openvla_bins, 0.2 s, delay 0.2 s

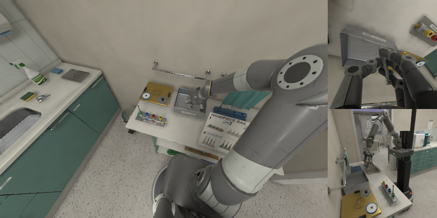R 213 -46 852, -15 23 96, -99 3 -16, 10, tips 0 -14 175, 30 0 175, 0 19 179, -30 -1 175. Base. Camera 904, 0 -57 -82

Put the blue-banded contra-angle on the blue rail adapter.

88 132 133 127 128 127 0 128 128 128 128 128 128 128 128 128 128 128 128 128 128 128
